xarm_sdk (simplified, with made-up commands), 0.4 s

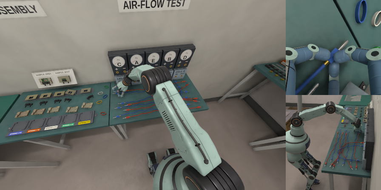R 597 337 8, 4 61 -79, 89 34 31, 10, tips 0 -14 132, 8 5 130, -13 8 132. Base. Head -10 54. Camera 45 197 693, 58 -10 -81, -17 -98 0
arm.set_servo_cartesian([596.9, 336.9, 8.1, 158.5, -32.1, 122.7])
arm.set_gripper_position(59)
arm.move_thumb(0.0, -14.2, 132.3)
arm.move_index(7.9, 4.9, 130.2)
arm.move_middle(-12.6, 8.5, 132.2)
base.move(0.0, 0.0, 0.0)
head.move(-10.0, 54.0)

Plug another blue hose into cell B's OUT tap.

arm.set_servo_cartesian([597.3, 338.0, 12.2, 158.3, -32.1, 122.9])
arm.set_gripper_position(0)
arm.move_thumb(0.0, -11.4, 130.3)
arm.move_index(7.9, 3.9, 131.2)
arm.move_middle(-8.7, 5.1, 129.3)
base.move(-0.1, 0.0, 0.0)
head.move(-10.1, 53.9)
